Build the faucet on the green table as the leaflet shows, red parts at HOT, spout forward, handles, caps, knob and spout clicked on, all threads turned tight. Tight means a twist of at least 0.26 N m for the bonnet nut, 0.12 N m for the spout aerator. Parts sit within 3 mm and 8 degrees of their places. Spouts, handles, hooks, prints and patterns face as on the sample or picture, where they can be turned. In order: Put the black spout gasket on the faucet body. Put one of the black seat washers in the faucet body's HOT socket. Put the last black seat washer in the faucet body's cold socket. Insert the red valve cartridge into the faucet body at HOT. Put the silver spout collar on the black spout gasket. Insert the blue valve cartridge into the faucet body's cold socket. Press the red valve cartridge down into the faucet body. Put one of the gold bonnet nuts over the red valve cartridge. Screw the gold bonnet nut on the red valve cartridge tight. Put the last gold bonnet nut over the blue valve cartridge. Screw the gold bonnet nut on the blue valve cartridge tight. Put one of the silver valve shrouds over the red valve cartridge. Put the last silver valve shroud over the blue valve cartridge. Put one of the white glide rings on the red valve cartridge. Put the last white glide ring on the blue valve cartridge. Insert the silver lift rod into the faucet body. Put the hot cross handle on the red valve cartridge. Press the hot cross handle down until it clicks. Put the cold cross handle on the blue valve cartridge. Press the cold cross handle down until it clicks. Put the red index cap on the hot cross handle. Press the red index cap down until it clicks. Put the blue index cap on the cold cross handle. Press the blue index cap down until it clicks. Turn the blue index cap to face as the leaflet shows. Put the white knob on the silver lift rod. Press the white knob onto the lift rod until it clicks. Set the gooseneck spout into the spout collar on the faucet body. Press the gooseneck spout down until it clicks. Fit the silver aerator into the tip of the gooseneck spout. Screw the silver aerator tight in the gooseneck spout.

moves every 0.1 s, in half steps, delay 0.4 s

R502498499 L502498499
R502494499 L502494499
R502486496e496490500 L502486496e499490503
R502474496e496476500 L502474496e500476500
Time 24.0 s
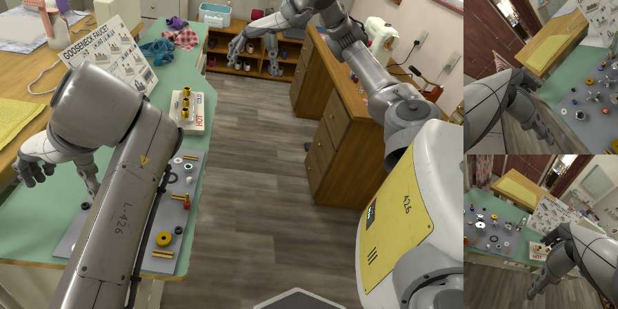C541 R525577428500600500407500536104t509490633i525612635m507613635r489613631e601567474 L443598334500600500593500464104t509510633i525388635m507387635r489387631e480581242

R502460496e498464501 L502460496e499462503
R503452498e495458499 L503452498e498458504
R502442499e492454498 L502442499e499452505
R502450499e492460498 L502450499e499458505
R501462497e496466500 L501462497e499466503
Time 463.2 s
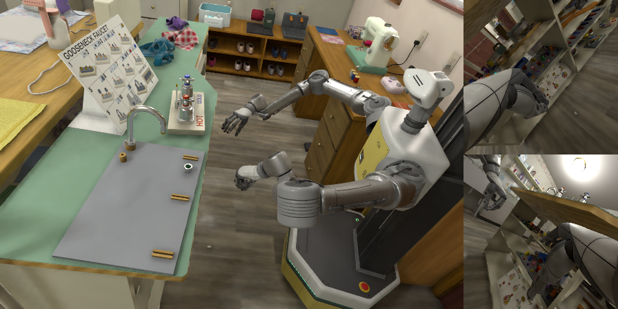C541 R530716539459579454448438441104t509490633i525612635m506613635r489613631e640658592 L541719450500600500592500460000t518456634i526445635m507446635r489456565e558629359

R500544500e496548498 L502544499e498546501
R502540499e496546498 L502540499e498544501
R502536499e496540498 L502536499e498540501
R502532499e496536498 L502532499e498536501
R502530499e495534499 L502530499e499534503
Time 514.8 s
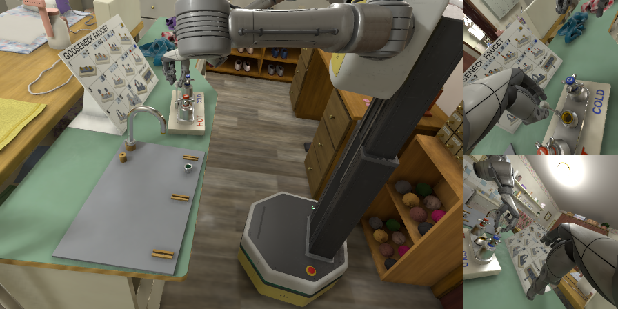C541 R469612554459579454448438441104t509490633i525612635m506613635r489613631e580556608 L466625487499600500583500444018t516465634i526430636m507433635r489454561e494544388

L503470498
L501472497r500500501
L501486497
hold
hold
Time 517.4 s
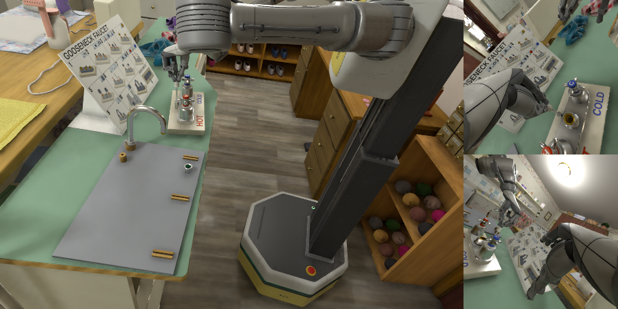C541 R469612554459579454448438441104t509490633i525612635m506613635r489613631e580556608 L467620487499600500583500444000t518456634i526445635m506446635r489456566e494541387

L503514498i499505499m500503500
L502516496t501493497i499507498m500504499
L502518496499500498500t501493498r500500499
L501520497t501493498
L500520496t501493498
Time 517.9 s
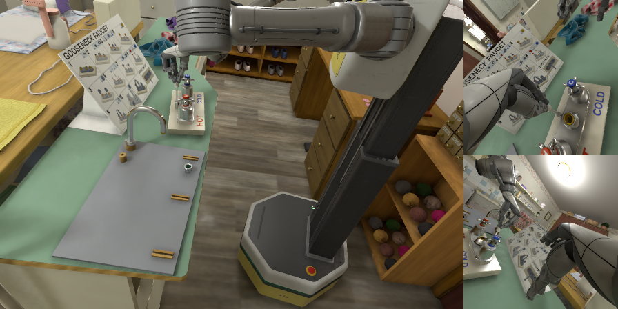C541 R470612554459579454448438441104t509490633i525612635m506613635r489613631e580556608 L467622487499600500583501444000t518455634i526445636m506447634r489456566e494543387

L501520495
hold
hold
L501520495t501491497m500502499r500499499
L501522495t501490497i497507498m500503499r500499498
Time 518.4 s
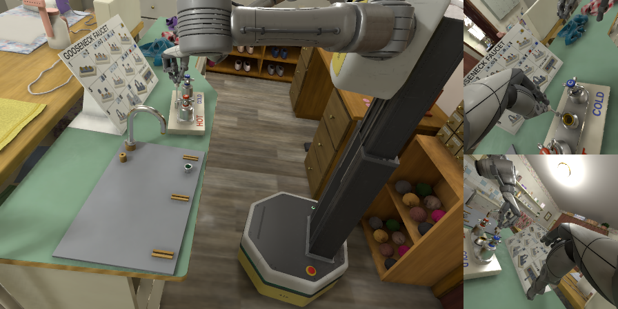C541 R470612554459579454448438441104t509490633i525612635m506613635r489613631e580556608 L466622487499600500583501444000t518456634i527446635m506449634r489456565e494543388

L501526495t501489497r500499497
L501528495t501490496m500501499
L503532494t501489496i497508497m500503499r500499498
L501534495
L501534495
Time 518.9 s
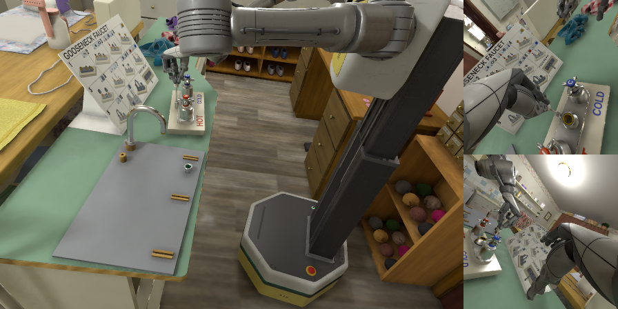C541 R470612554459579454448438441104t509490633i525612635m506613635r489613631e580556608 L466622487499600500583501443000t518455634i527446636m506450633r489455563e494543388

L502536492t501493498i497503498m500499500
hold
Lt501489496i497508497m500503499
Lt501490497m500503500
hold
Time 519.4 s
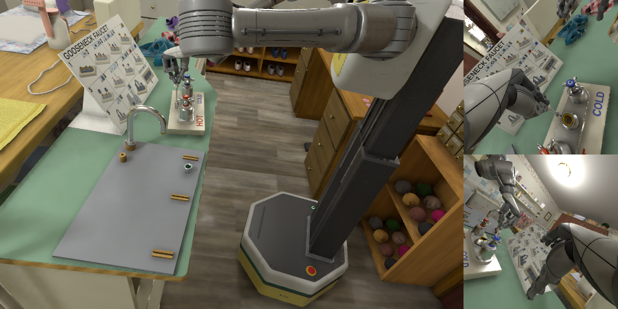C541 R470612554459579454448438441104t509490633i525612635m506613635r489613631e580556608 L466622488499600500582501443000t518455634i527446636m506450633r489453561e494544388

L499504498500500500500
L500512496499500498500t501490497i497505498m500501500
L501518495t501491497m500501499
L507512492t501492497
L505504493t501491496
